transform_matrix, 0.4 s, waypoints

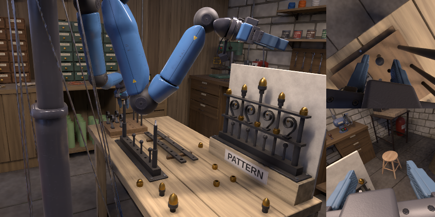R 491 -495 578, 79 -54 -29, -57 -82 0, 94. L 379 594 138, 23 23 -94, 71 -70 0, 42. Base. Camera -166 -1034 573, 45 86 -25, 89 -45 3
right matrix: 0.234 -0.566 0.791 0.491 -0.165 -0.825 -0.541 -0.495 0.958 -0.004 -0.286 0.578; gripper: 0.094
left matrix: 0.663 0.713 0.228 0.379 0.673 -0.701 0.235 0.594 0.327 -0.002 -0.945 0.138; gripper: 0.042
base: 0.000 0.000 0.000

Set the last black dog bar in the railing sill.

right matrix: 0.234 -0.566 0.791 0.491 -0.164 -0.825 -0.541 -0.495 0.958 -0.003 -0.286 0.578
left matrix: 0.663 0.713 0.228 0.381 0.674 -0.701 0.233 0.595 0.326 -0.001 -0.945 0.100
